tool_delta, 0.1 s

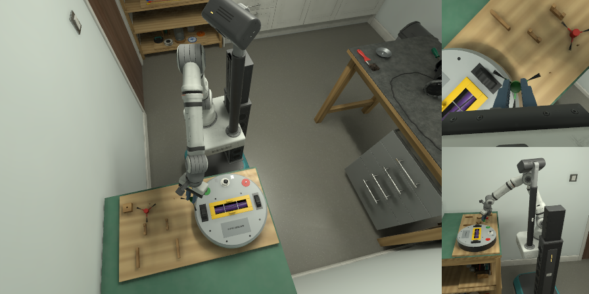R -138 927 253, -19 93 -33, -88 -1 48, 19. Base. Camera 1930, -1 88 48, 100 1 0

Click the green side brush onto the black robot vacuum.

R459482480502499496481
